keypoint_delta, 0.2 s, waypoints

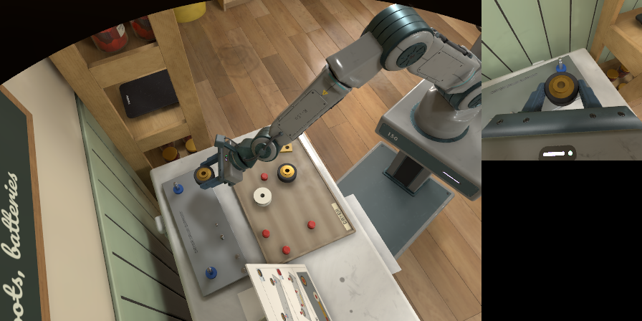R -164 825 435, -79 61 -4, -5 0 100, 57. Base. Camera 919, -7 86 50, 100 8 0

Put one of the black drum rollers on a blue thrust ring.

R493499501499500510500500490 B500500500
